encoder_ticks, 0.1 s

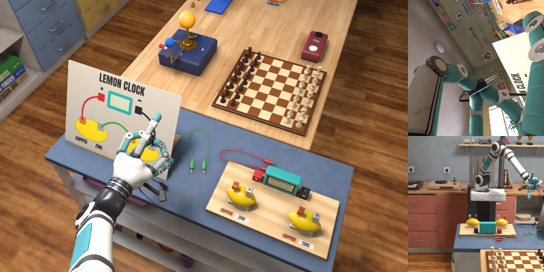R joints -45 23 108 56 -59 -134, 668 358 305, 100 -1 1, 1 99 -10, 9, tips 0 -12 131, 89 -28 145, 7 11 132, -7 10 132, -89 -29 145. Torso joints 549. Base. Camera 237 17 1008, 55 26 -79, 42 -91 0
1535,2314,3280,2689,1379,522,9,0,-12,131,89,-28,145,7,11,132,-7,10,132,-89,-29,145,549,0,0,2048

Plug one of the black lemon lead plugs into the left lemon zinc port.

1570,2297,3336,2621,1387,583,0,0,1,121,89,-29,145,-1,-1,122,1,-1,122,-89,-29,145,549,0,0,2048
